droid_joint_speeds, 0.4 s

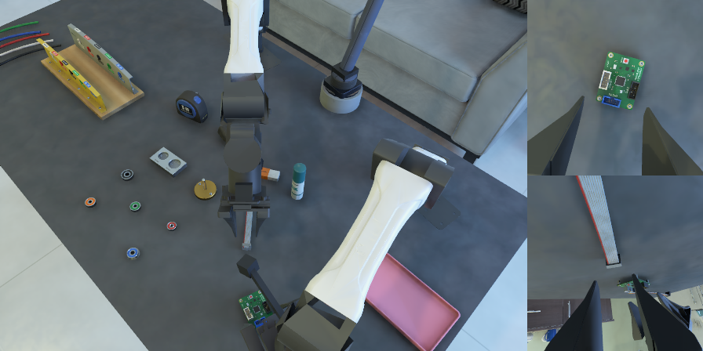R joints 54 52 54 34 91 0, 418 188 43, 39 52 -76, -80 60 0, 36. L joints -19 46 64 75 69 62, 488 342 43, 3 -37 -93, -99 12 -8, 63. Camera 630 531 757, -35 -48 -80, -80 59 0

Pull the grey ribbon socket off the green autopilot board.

[0.00, -0.38, 0.11, 0.20, 0.00, 0.00, 0.52, -0.04, -0.64, 0.52, -0.47, 0.01, -0.04, 0.16]
